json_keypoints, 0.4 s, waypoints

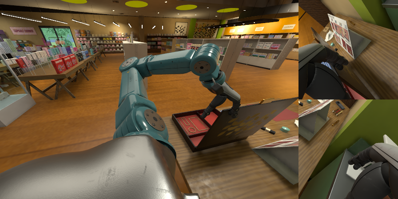R 409 34 1226, 0 0 -100, 100 0 0, 96, tips 15 -12 123, 21 106 124, 4 106 125. L 348 361 1170, 0 0 -100, -100 0 0, 96, tips 15 12 123, 21 -106 124, 4 -106 125. Base. Head 86 31. Camera 65 90 1418, 6 85 -52, 100 -7 0
{"right": {"points": [408.8, 34.2, 1346.3, 350.6, 34.2, 1226.3, 466.6, 34.3, 1226.2], "thumb": [15.0, -12.0, 123.1], "index": [21.2, 105.6, 124.3], "middle": [4.0, 106.3, 125.3]}, "left": {"points": [348.2, 361.4, 1290.4, 290.1, 361.6, 1170.4, 406.1, 361.4, 1170.4], "thumb": [15.2, 12.0, 123.1], "index": [21.2, -105.7, 124.2], "middle": [4.1, -106.3, 125.1]}, "base": [0.0, 0.0, 0.000], "head": [1.498, 0.548]}

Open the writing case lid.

{"right": {"points": [408.0, 34.2, 1346.6, 349.9, 34.2, 1226.6, 465.9, 34.3, 1226.5]}, "left": {"points": [347.5, 361.6, 1290.6, 289.4, 361.6, 1170.6, 405.4, 361.6, 1170.6], "middle": [4.1, -106.2, 125.3]}, "base": [-2.1, 6.0, 0.000]}
